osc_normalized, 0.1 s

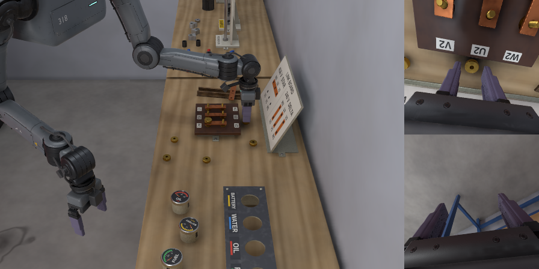R 250 -290 833, 0 0 -100, 0 100 0, 94. L 468 387 839, 0 0 -100, -41 91 0, 40. Base. Camera 927 -953 1775, -35 73 -59, 90 43 -1

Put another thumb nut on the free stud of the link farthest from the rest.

[0.000, 0.000, 0.000, 0.000, 0.000, 0.000, -1.00, 0.000, 0.001, -0.031, 0.000, 0.000, 0.000, 0.15, 0.000, 0.000, 0.000]
